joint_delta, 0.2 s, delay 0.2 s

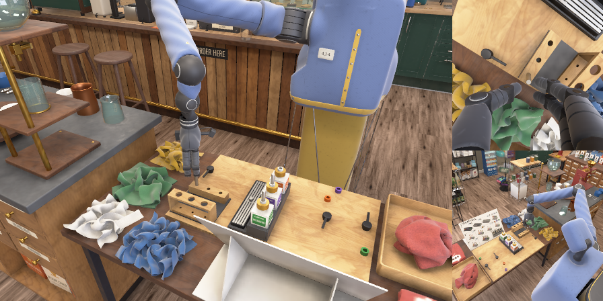R joints 114 47 -125 106 -69 10 116, 745 -352 126, 0 -1 -100, 87 49 0, 24, tips 0 -24 177, 15 23 178, -15 22 178. Torso joints 644. Base. Camera 1486 165 803, -74 -38 -56, -45 89 -1

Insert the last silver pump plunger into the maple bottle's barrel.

R484501495500517483501492t500505500i500496500m500496500 B500500500
